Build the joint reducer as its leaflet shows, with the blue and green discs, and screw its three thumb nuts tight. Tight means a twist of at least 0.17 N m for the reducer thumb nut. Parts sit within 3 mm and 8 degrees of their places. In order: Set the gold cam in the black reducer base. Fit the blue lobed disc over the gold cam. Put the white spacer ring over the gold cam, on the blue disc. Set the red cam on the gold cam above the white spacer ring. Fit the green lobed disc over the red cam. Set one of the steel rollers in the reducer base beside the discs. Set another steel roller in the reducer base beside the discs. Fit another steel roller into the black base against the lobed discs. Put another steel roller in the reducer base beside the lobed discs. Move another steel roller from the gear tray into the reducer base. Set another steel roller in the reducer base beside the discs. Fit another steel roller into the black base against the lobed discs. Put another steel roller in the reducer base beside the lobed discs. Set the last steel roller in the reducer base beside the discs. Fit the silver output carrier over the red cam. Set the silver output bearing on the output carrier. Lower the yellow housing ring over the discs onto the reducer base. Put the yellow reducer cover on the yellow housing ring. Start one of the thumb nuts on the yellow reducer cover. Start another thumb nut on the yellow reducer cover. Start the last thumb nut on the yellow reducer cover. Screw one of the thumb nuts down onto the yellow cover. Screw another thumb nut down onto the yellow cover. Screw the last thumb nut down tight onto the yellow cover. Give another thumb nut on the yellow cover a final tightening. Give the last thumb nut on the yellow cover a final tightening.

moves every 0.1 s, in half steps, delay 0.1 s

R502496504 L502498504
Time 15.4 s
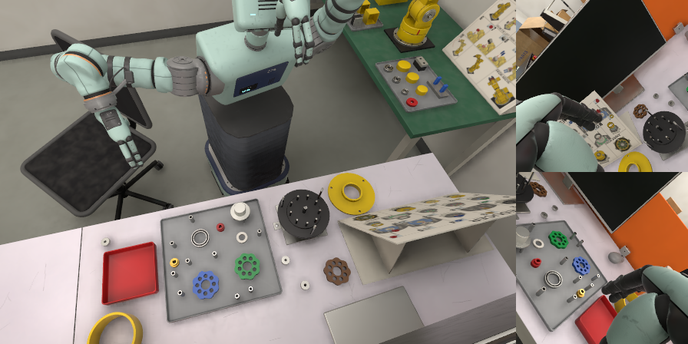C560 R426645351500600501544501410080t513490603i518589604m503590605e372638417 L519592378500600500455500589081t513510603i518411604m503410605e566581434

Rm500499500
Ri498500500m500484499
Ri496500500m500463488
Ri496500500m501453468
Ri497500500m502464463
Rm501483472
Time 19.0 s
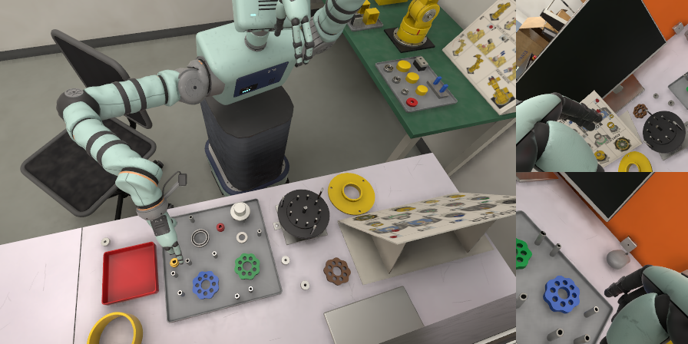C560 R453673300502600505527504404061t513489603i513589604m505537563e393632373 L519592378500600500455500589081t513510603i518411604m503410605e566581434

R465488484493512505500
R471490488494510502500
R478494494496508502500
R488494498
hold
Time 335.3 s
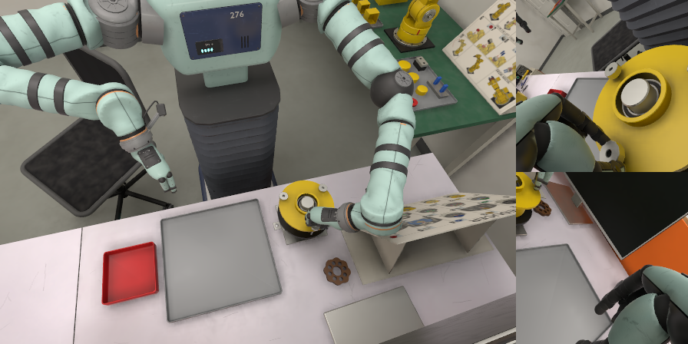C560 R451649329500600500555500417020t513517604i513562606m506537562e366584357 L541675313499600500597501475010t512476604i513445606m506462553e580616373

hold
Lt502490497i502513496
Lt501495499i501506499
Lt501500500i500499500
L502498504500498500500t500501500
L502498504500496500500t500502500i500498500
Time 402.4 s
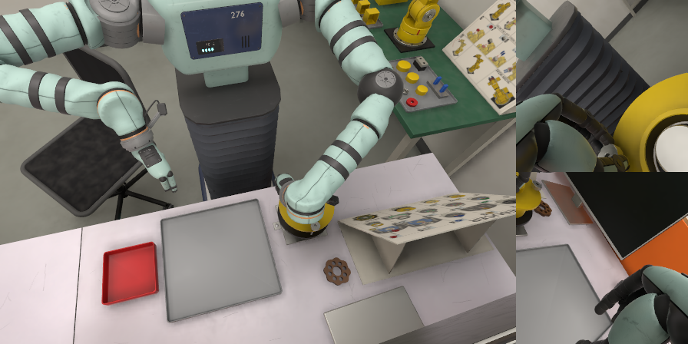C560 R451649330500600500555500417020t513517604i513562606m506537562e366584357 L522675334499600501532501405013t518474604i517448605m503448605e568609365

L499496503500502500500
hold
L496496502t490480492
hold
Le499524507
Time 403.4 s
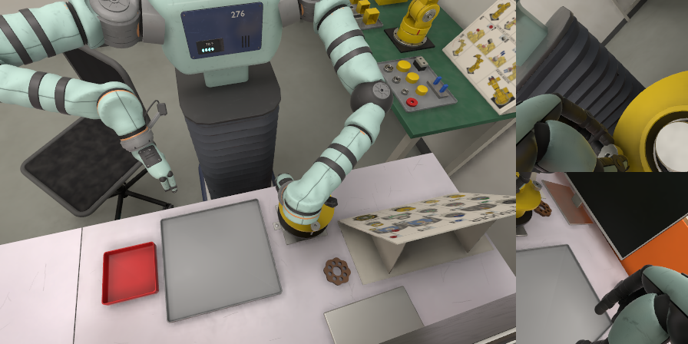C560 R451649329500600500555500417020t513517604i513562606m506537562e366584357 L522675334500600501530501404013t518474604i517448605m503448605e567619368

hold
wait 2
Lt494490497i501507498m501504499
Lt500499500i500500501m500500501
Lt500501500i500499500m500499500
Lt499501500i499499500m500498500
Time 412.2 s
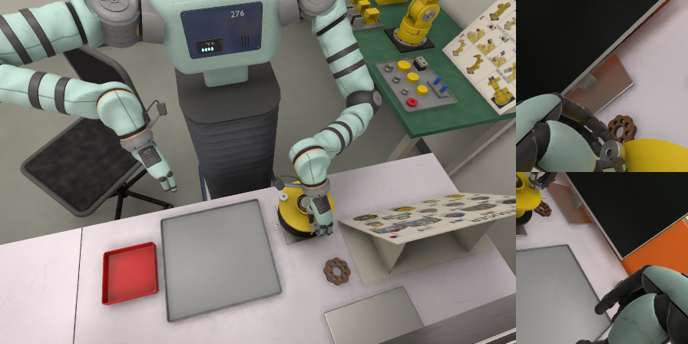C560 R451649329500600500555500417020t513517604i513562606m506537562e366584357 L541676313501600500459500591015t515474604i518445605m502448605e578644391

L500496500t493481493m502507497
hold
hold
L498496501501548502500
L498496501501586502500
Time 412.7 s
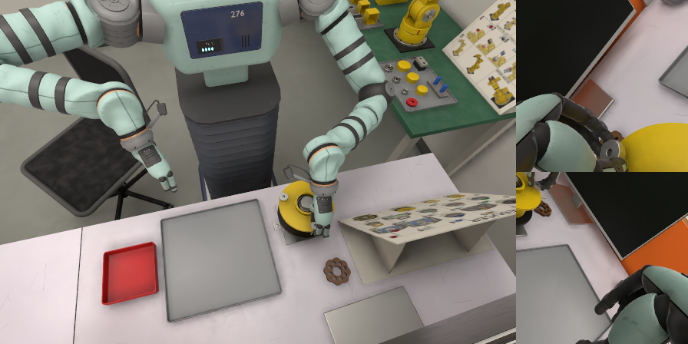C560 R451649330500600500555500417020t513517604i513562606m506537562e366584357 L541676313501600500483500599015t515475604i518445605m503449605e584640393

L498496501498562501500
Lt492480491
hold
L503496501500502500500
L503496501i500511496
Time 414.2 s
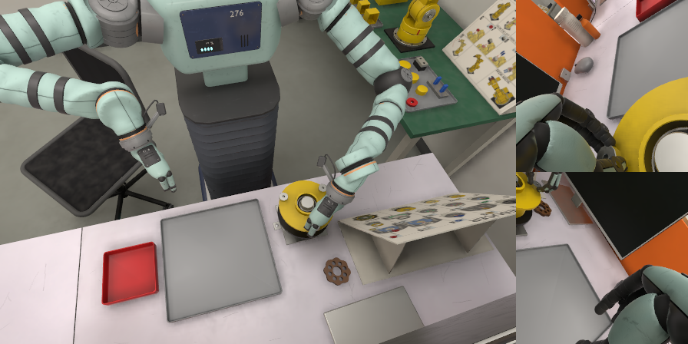C560 R451649330500600500555500417020t513517604i513562606m506537562e366584357 L540676313500600500561501579013t516474603i518450603m504446605e592631394

L507486497
L507478497
L507472497i500506498m500511495
L509468496t499481493i499508497m499509496
Lt506488496i499507498m499507498
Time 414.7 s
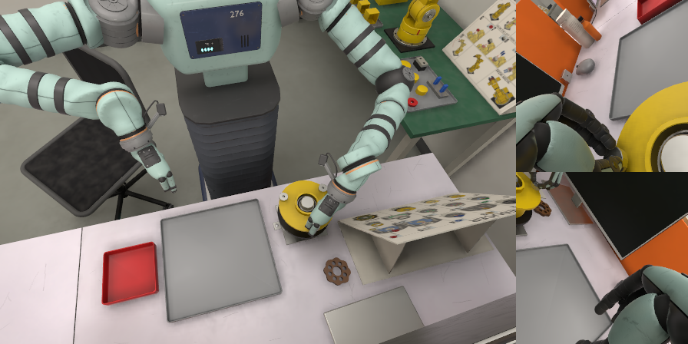C560 R451649329500600500555500417020t513517604i513562606m506537562e367584357 L541672313500600499561501579000t509465600i518454602m504451604e593629393

Lm500505499
Lt502512506i501493504m500498502
Lt502508506i501496503m500501502
L500496504t502505505i501498503m500502502
Lt501499502i500503501m500504501
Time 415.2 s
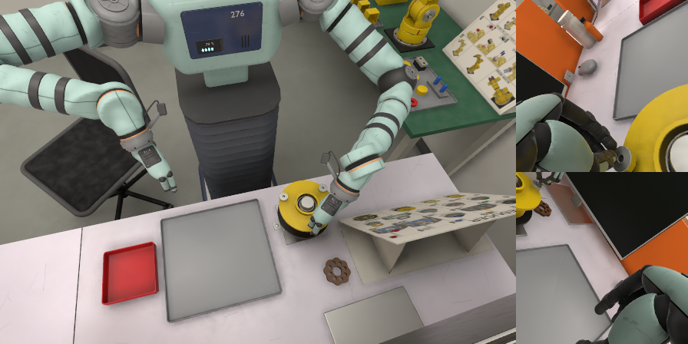C560 R451649329500600500555500417020t513517604i513562606m506537562e366584357 L541671312500600500561500579001t512466603i518452605m503453605e593628393

Lt501496500i500505500m500504500
Lt500503500i500499500m500496500
Lt500510500i500492500m500489500
Lt500516500i500486500m500486500
Lt500516500i500485500m500485500
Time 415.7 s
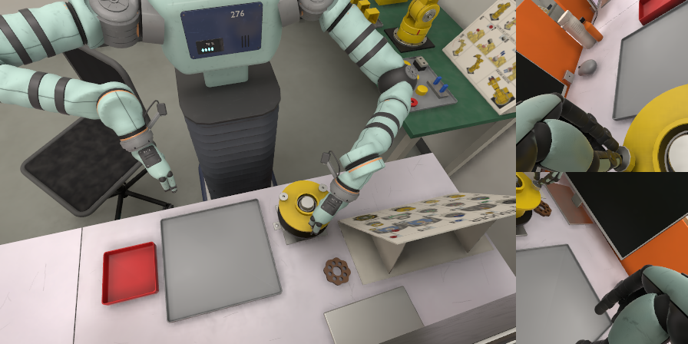C560 R451649329500600500555500417020t513517604i513562606m506537562e366584357 L541671313500600500561500579003t512468605i518452606m503452606e593628393

hold
hold
hold
hold
hold
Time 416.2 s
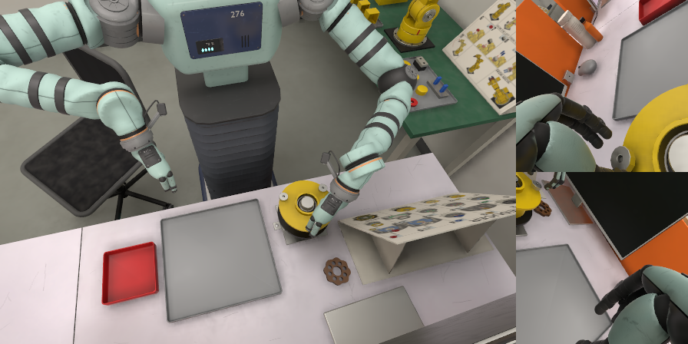C560 R451649329500600500555500417020t513517604i513562606m506537562e366584357 L541671313500600500561500579034t512484605i518437606m503437606e593628393

hold
L501484502500494500500
L501474502500486500500
L499484503500478500500
L499498503500470500500
L499506503500468500500
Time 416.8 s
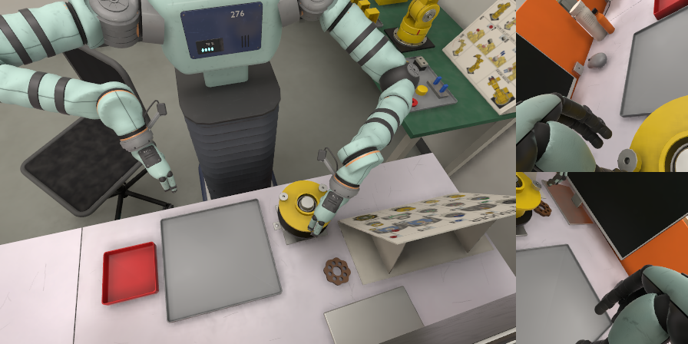C560 R451649329500600500555500417020t513517604i513562606m506537562e366584357 L541668313500600500550500586034t512484605i518437606m503437606e594627393

L499508503500468500500
L500506504500466500500
L502506504500466500500
L501508502499468498500
L499510503499470498500
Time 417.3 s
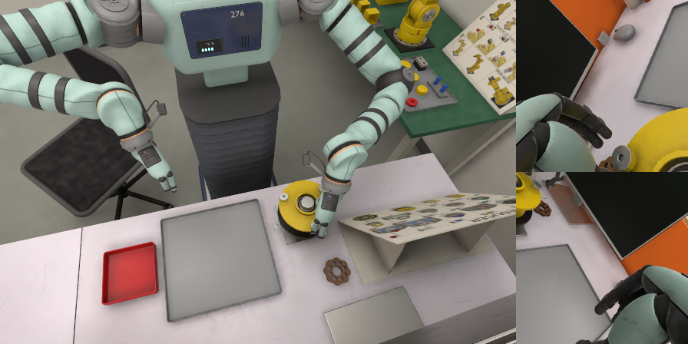C560 R451649329500600500555500417020t513517604i513562606m506537562e366584357 L541671313500600500521500598034t512484605i518437606m503437606e593630394

L499516503500476500500
L499522503500482500500
L499514503500470500500
L501504502500452500500
L501498502499444498500
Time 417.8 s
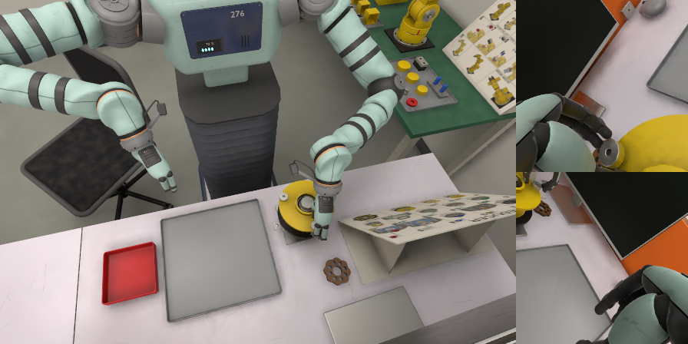C560 R451649329500600500555500417020t513517604i513562606m506537562e366584357 L541675313500600500492499600034t512484605i518437606m503437606e589635393

L499496503499448498500
L499496503499468498500
hold
L501496502500498500500
hold
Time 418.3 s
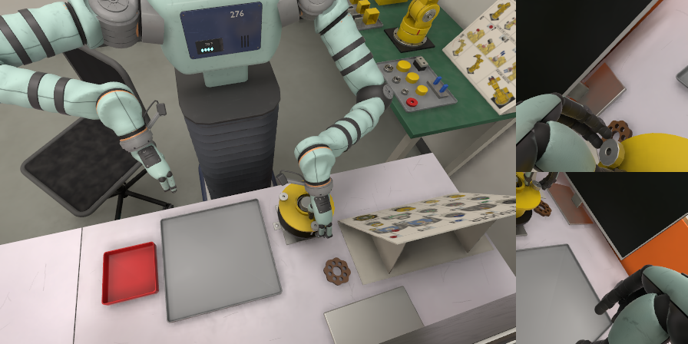C560 R451649329500600500555500417020t513517604i513562606m506537562e366584357 L541675313500600500463500593034t512484605i518437606m503437606e582640391

Lt500495500i500505500m500503500
Lt500493500i500507500m500506500
L499498503500502500500
Lt500494500i500507500m500506500
L501498502500502500500t500495500i500502500m500506500
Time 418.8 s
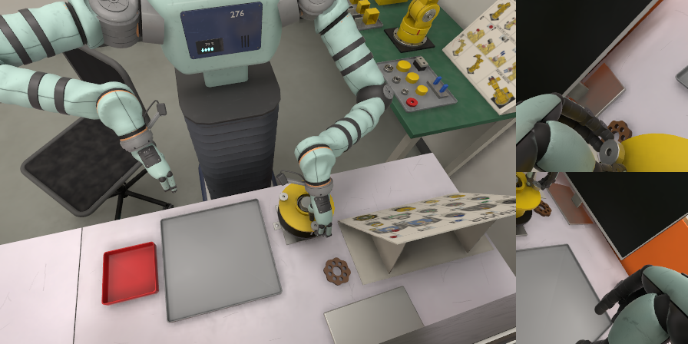C560 R451649329500600500555500417020t513517604i513562606m506537562e366584357 L541675313500600500463500593023t512478605i518443606m503443606e582640390

Lt500495500i500502499m500506500
L500496504500504500500t500499500i500504499m500501500
L500496504500506500500t501490497i499511497m500503498
L501498502500514500500t502482493i499517495m500506496
L501498502500544500500t503476490i499520493m500509496
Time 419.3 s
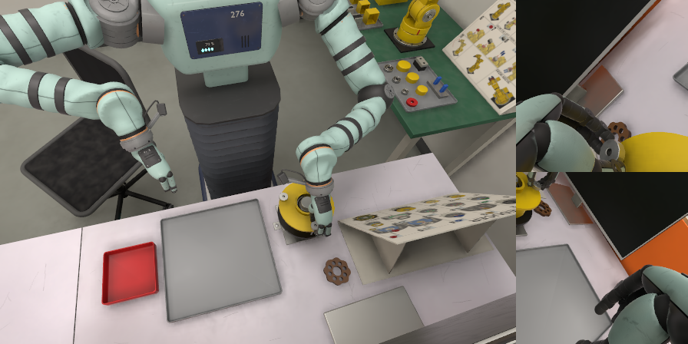C560 R451649329500600500555500417020t513517604i513562606m506537562e366584357 L541675313500600500467500594017t513475605i518444606m503446606e583639391

L500496504500570500500
L500496504498550501500t501477491m501506498
L501494502498518501500t499478491
Lt497478491
hold
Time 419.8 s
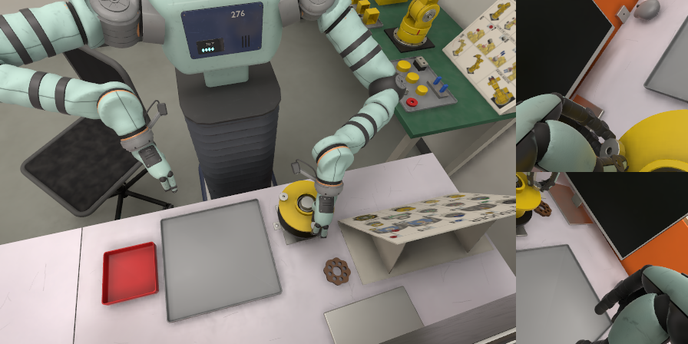C560 R451649329500600500555500417020t513517604i513562606m506537562e366584357 L541676313501600500502500600014t517473604i519445606m503448605e589635394

L496496502500508500500
L497496503501546502500t495478491i498520493m501506497
L497496503501580502500
L496496502498560501500
L501494502t493480492i497518493m502508497
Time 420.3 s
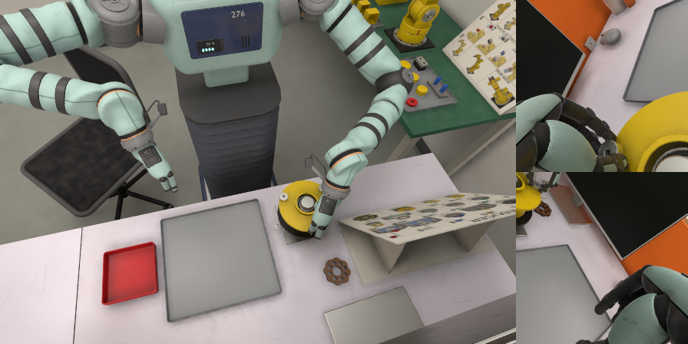C560 R451649329500600500555500417020t513517604i513562606m506537562e366584357 L541676313500600500538500592013t518472604i520446606m503447605e593631394

L504494500500504500500
L504496500t492479491i497514494m501509496
hold
Lt496484494i499510496m501507497
Lt498495498i500504499m501503499
L507496501t501501500i501500500m501500500
Lt500501500i500499500m500499500
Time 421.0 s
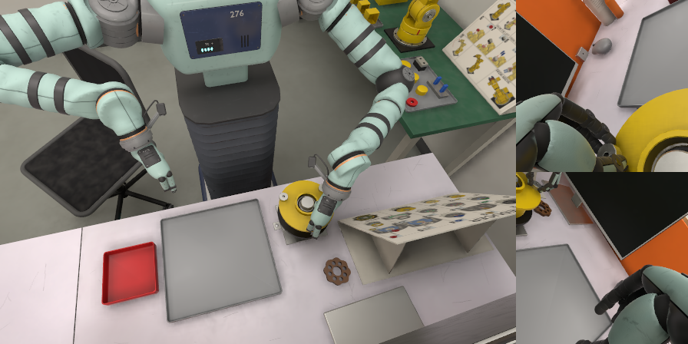C560 R451649329500600500555500417020t513517604i513562606m506537562e366584357 L540676313500600500542500591014t517473604i518448605m503446605e593630394

Lt499502500i499499500m500498500
Lt499502500i499499500m500497500
Lt498506500i499495499m500494500
L503496501t496509500i499491499m501492500
L503490503t496507500i499491499m501496500
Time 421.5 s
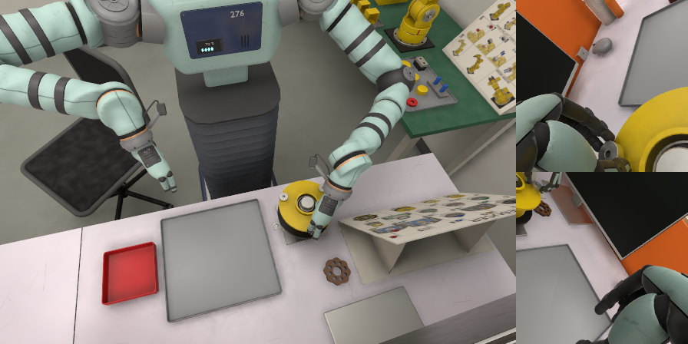C560 R451649329500600500555500417020t513517604i513562606m506537562e366584357 L541675313500600500542500591024t517478604i518443605m503440606e593630394

L503472507500496500500i499495500
L504454514500490500500t498501500i500500501
L504460524500478500500i500502500
L509476535500468500500
L511490541500464500500
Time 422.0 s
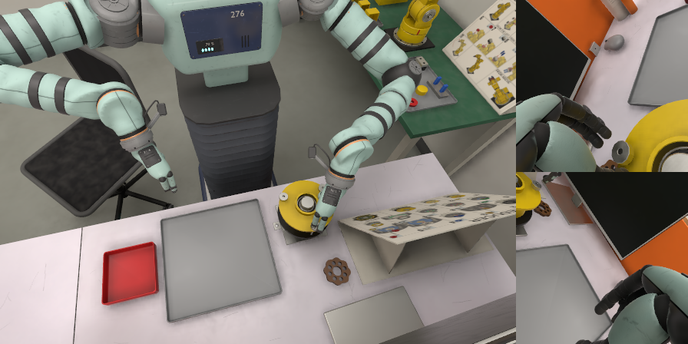C560 R451649329500600500555500417020t513517604i513562606m506537562e366584357 L542668317500600499531501595033t513483604i518438605m504438606e596627396

L513498540502464499500
L510502539502464499500
L510502539500462500500
L513502540500462500500
L511502541500464500500
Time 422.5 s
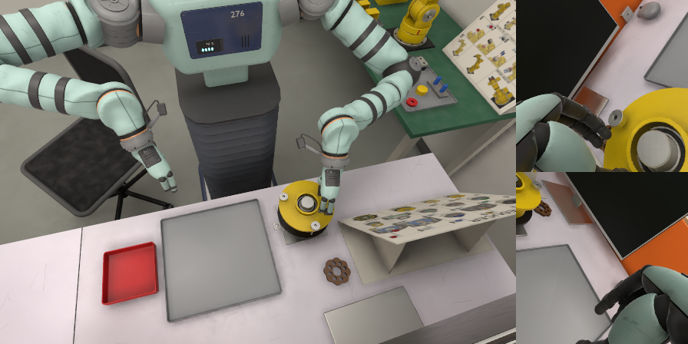C560 R451649329500600500555500417020t513517604i513562606m506537562e366584357 L545668327500600500496500600033t513483604i518438605m504438606e599629402

L510502539500464500500
L510502539502464499500
L510508539502464499500
L509514537502466499500
L507524527502476499500
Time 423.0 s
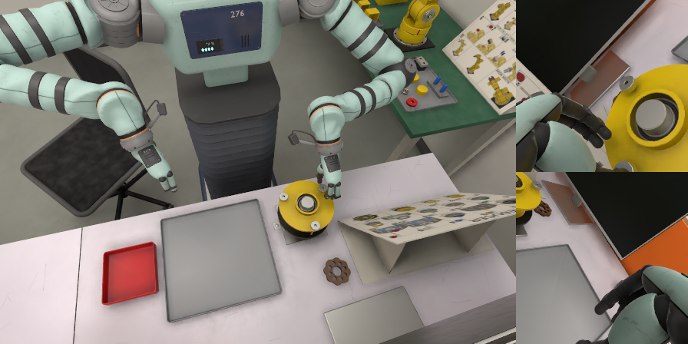C560 R451649329500600500555500417020t513517604i513562606m506537562e366584357 L549670338500600500462500592033t513483604i518438605m504438606e599632406

L504530514500484500500
L501522506500472500500
L499506503500454500500
L499498503502446499500
L499498503502450499500e452536475
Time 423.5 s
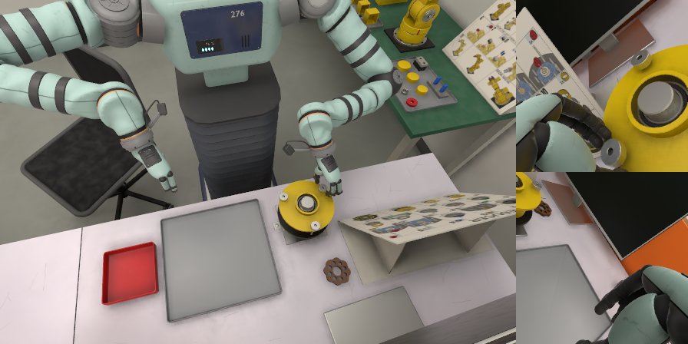C560 R451649330500600500555500417020t513517604i513562606m506537562e366584357 L549675340499600500435500576033t513483604i518438605m504438606e593640406

L498498501499470498500
L498496501499490498500
hold
hold
Lt500498500i500502500m500503499
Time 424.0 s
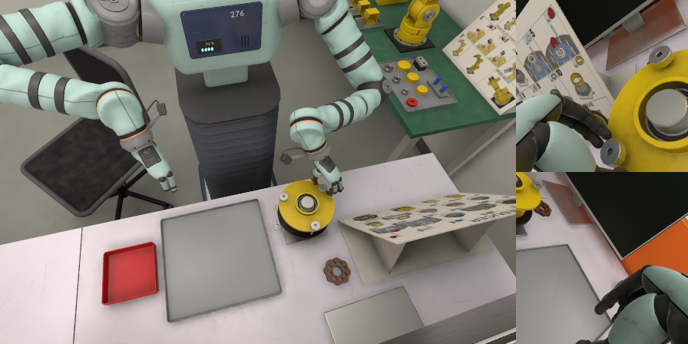C560 R451649329500600500555500417020t513517604i513562606m506537562e366584357 L549675340500600500422500562033t513483604i518438605m504438606e587646403

Lt500496500i500504500m500506499
L501498502500502500500m500505500
Lt499496500i500504500m500504500
Lt499496500i500504500m500504500
L499496503500502500500i500504500m500505500
Lt500496500i500499500
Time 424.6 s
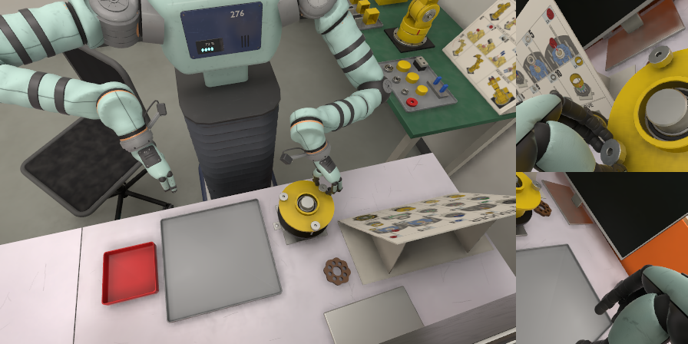C560 R451649329500600500555500417020t513517604i513562606m506537562e366584357 L549675340500600500422500563023t513479604i518442605m504444605e587645403

L499498503500502500500t501500500i500501500m499500500
L499498503500506500500t501492498i500507499m500502499
L501496502500516500500t501485496i500512497m500505498
L501498502500546500500t501484495i499512496
L501498502501576502500t501484495i499512496m500507498
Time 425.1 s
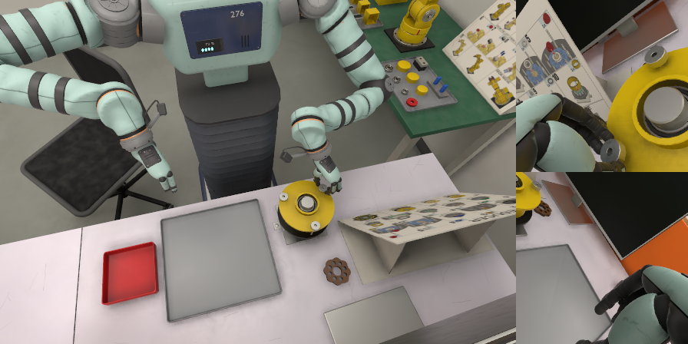C560 R451649329500600500555500417020t513517604i513562606m506537562e366584357 L549675340500600500427500568019t513476604i518444606m503446605e589644404

L502496504499592503500t501483494i499512496
L501496502498590501500t501481494i500514496m501507497
L499496503498556501500t501479492i500516495m501507497
L497496503499520503500t501478492m501507497
L496496502i499517494
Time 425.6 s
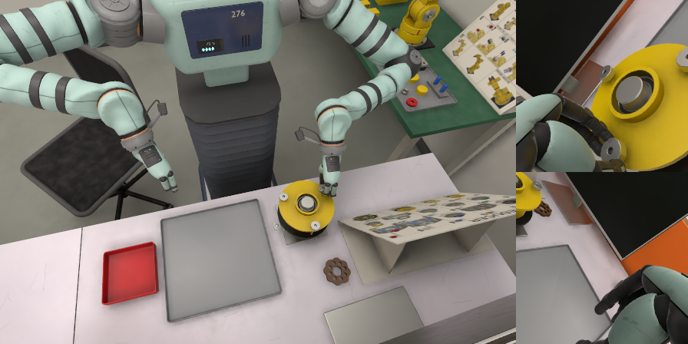C560 R451649330500600500555500417020t513517604i513562606m506537562e366584357 L550675340501600500487500599016t514475604i518444605m503448605e603630413

hold
L496496502500506500500
L497496503500534500500
L497496503500566500500
L495496504501580502500
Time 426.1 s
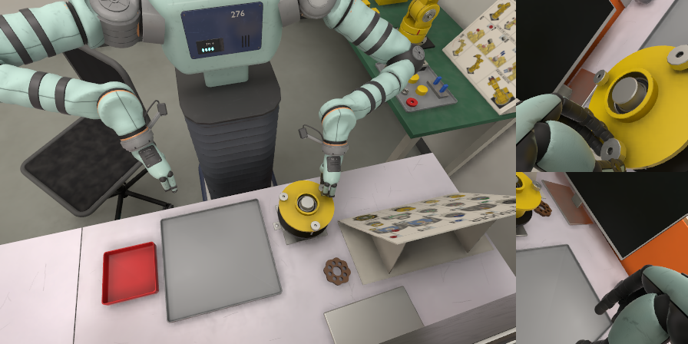C560 R451649329500600500555500417020t513517604i513562606m506537562e366584357 L550675340500600500500500600015t513474604i518445605m504448605e605627414

L495496504501576502500
L497496503499548503500
hold
L495496504500504500500t499479492
hold
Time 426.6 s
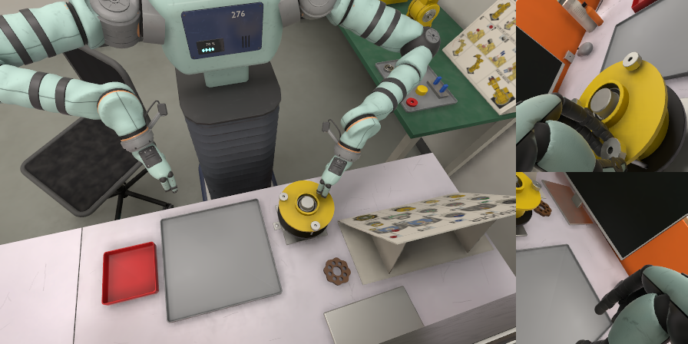C560 R451649329500600500555500417020t513517604i513562606m506537562e366584357 L550676340500600500549501587015t515474604i518444605m503449605e609617415

L493496505502508499500
L494496507502544499500
L496496506501578502500
L495496504501560502500t498480492
hold
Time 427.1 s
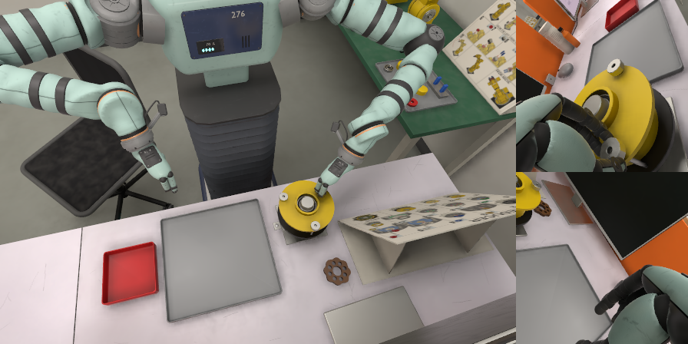C560 R451649329500600500555500417020t513517604i513562606m506537562e366584357 L550676340501600500573500568015t515474604i517444605m503448605e609614412

L494496507500506500500
hold
Lt496480492
L494496507501506502500
L494496507502542499500
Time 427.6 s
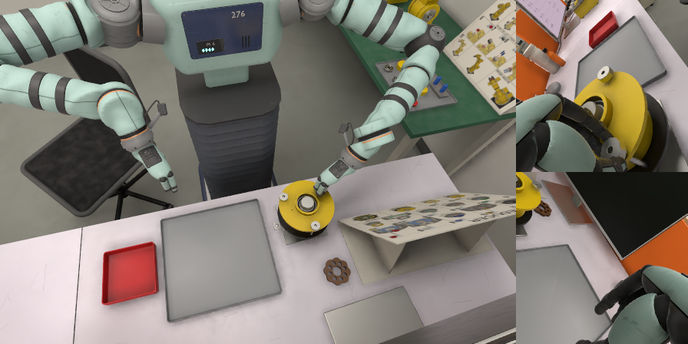C560 R451649329500600500555500417020t513517604i513562606m506537562e366584357 L550676340500600499580500561015t515474604i517444605m503449605e609613411

L494496507502580499500
L494494507501564502500
L494494507501526502500t495480492
L495494509500508500500
hold
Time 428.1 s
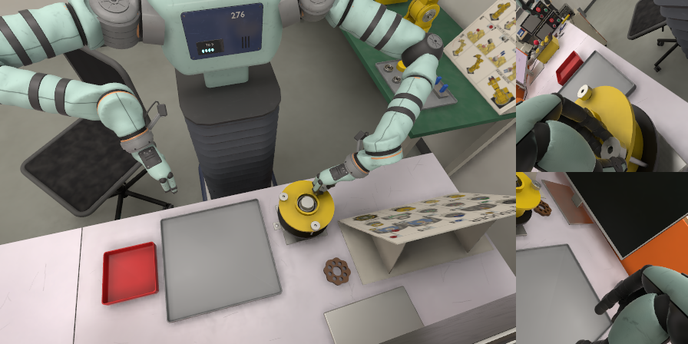C560 R451649329500600500555500417020t513517604i513562606m506537562e366584357 L550676339500600500597500525015t515474604i517444605m503450604e606615406

hold
L495496509502548499500
L495496509502586499500t493480492m501504498
L495494509501564502500
hold
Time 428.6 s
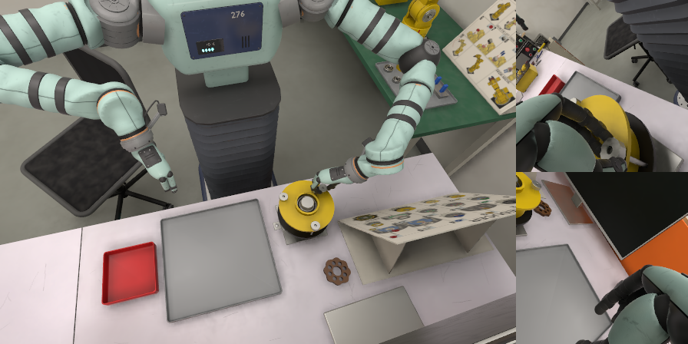C560 R451649329500600500555500417020t513517604i513562606m506537562e366584357 L550676339500600500600500493015t515474604i517444605m503449605e603617400

hold
hold
L498496510502548499500t491479491m501506497
L497496508502588499500
L497494503500564500500
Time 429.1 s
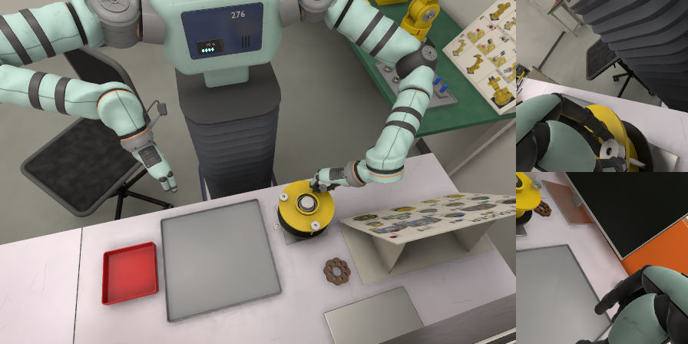C560 R451649330500600500555500417020t513517604i513562606m506537562e366584357 L550676340500600500596500471015t515474604i518446605m503447605e600617395

L497496499500524500500t491479491i499512496m501509496
Lm502511495
hold
Lt495485495i500507498m501509497
Lt497495498i500502499m500503499
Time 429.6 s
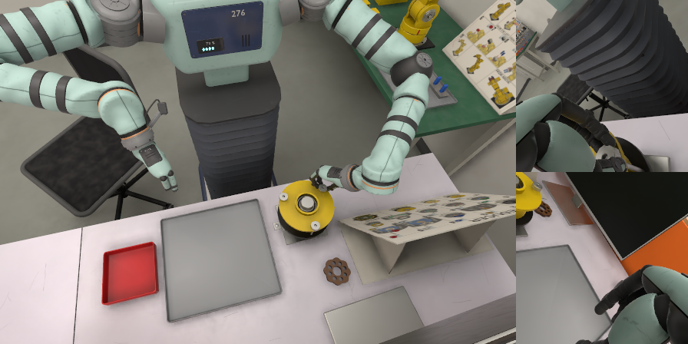C560 R451648330500600500555500417020t513517604i513562606m506537562e367584357 L550676341499600500584501446014t515474604i517450604m504445606e596617390

Lt500501500i500499500m499500500
L495496498499500498500t499501500m499499500
L495496498499498498500t498502500i500499500m499498500
L497496499500494500500t498502500i500498500m500497500
L497496499500484500500t497504500i500495500m500495500
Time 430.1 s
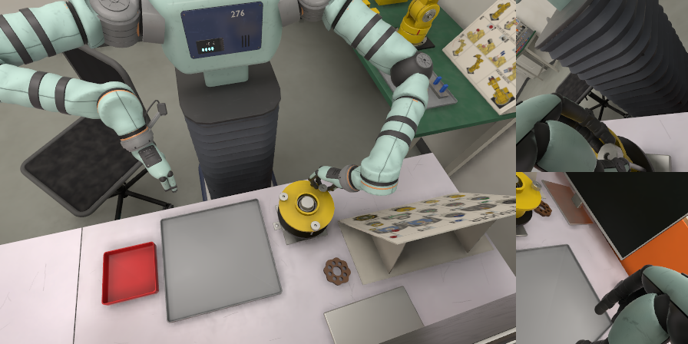C560 R451649330500600500555500417020t513517604i513562606m506537562e366584357 L550676341500600500584500446019t517477604i518447605m503444606e596617390

L498496501500452500500t497504500i499494500
L501496502500426500500t496504500i499494500m500498499
L502496506500446500500t498502500i500497500
L502496504
L501498502501496502500
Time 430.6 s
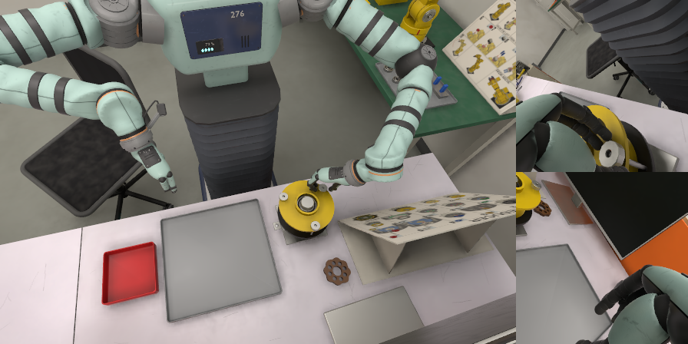C560 R451649330500600500555500417020t513517604i513562606m506537562e366584357 L549675340500600500599500483030t513482604i517440605m503440605e602617398

hold
Lt500497500i500501500m500502500
Lt500495500i500503500m500505500
hold
L501496502499502498500t500496500i500503500m500505500
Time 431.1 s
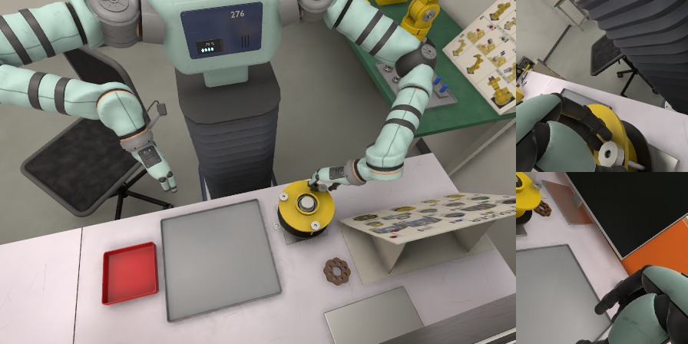C560 R451649329500600500555500417020t513517604i513562606m506537562e366584357 L549675340500600500599501485026t513480604i518441605m503441605e602618399

Lt500496500i500503500m500505500
L499498503500502500500i500503501m501500500
L499498503t500501500i500503501
L501498502500506500500i500504501
L501498502498516501500t500498500i500501500m500501500
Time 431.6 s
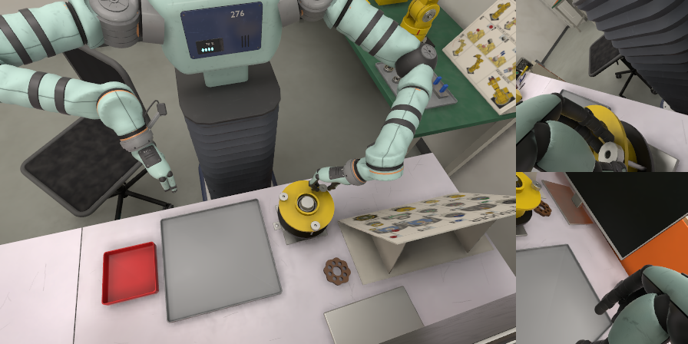C560 R451649329500600500555500417020t513517604i513562606m506537562e366584357 L550675340500600500599500484020t513477605i518445606m504444605e602617398

L499498503498544501500t501489498i499507498m500504499
L499498503500568500500t502480494i499512495m500507498
L500496500502550499500t502475491i499516494m500509497
L498496501500520500500t500476490
L499496503t498476491i499517494
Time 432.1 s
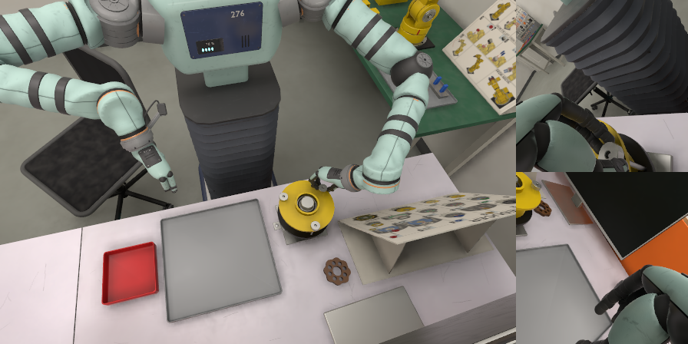C560 R451649329500600500555500417020t513517604i513562606m506537562e367584357 L550675340499600500586501449017t516475604i518446605m503446605e597618391

L499496503499500498500m501508497
hold
hold
hold
hold
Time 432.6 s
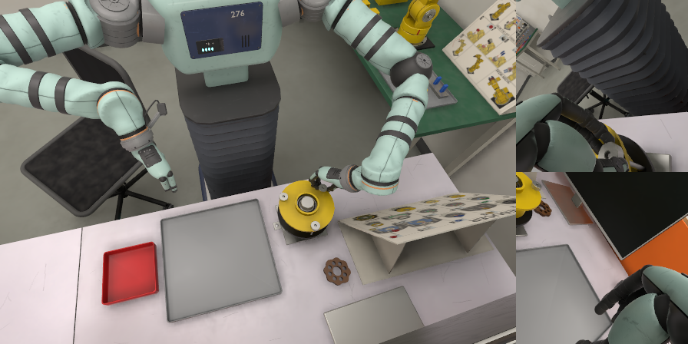C560 R451649330500600500555500417020t513517604i513562606m506537562e366584357 L550675340500600500585500447016t516475605i517446605m503446605e596618390

L499496503500546500500t497476491
L499496503500584500500
L497496499500560500500
L496496500500522500500t495477491i500513495
hold
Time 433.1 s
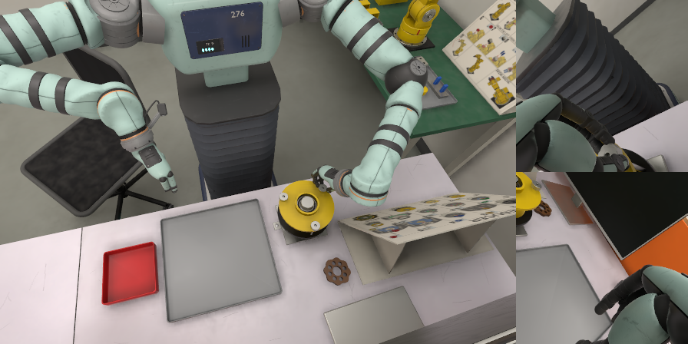C560 R451649329500600500555500417020t513517604i513562606m506537562e367584357 L550675340499600500557500418013t518473604i517448605m503446605e591617384

Lt492478490m501508496
Lt496484494i500511496m500506497
Lt497494498i500504499m500502499
Lt500501500i500499500m500499500
Li500499500m500498500
Lt499501500i500498500m500498500
